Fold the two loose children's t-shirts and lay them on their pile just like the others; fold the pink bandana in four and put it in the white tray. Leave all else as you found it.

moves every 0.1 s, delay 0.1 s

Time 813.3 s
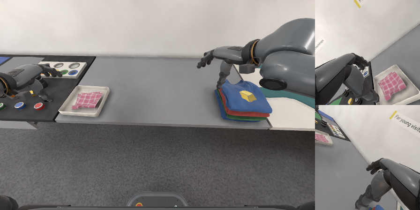C550 R547566342490597521455477586091t516493624i528600625m506600625r483600621e624530244 L401575335498592539503539408085t517504624i528402625m506402625r483402621e390502216 E500550

R500494499r500502500 L502491497t500504500i500496500m500496500r500496500
R500496499 L501493498501500500500
R500498500
hold
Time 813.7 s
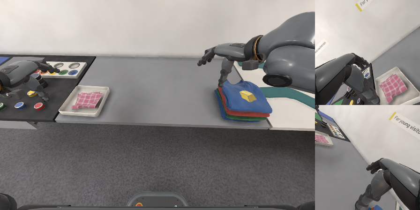C550 R547564341490597521455477586094t516492623i529602625m506602625r482602621e624528243 L402571333498591541502541409094t517509623i529397625m506398625r482398621e392502212 E500550

L500500500
hold
hold
hold
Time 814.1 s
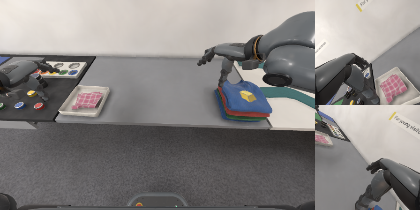C550 R547564341490597521455477586094t516492623i529602625m506602625r482602621e624528243 L402571333498591541502541409094t517509623i529398625m506398625r482398621e392502211 E500550

hold
hold
hold
hold
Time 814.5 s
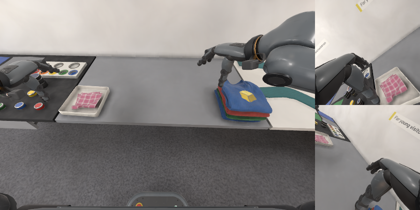C550 R547564341490597521455477586094t516492623i529602625m506602625r482602621e624528243 L402571333498591541502541409094t517509623i529398625m506398625r482398621e392502211 E500550

hold
hold
hold
hold
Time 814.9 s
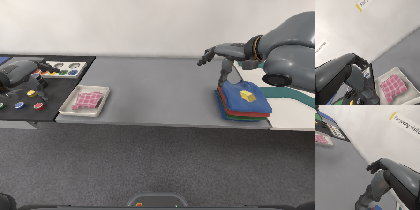C550 R547564341490597521455477586094t516492623i529602625m506602625r482602621e624528243 L402571333498591541502541409094t517509623i529398625m506398625r482398621e392502211 E500550

done
